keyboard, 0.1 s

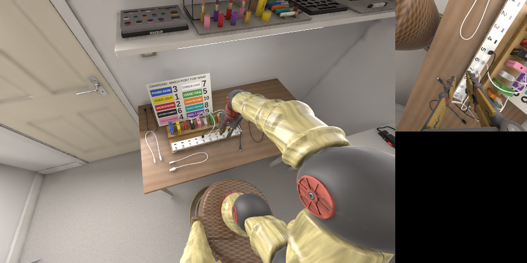R 163 663 381, 2 100 3, -72 -1 69, 27. Base. Camera 821, 0 86 51, 100 0 0

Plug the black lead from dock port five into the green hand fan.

> d23 f8 s2 q4
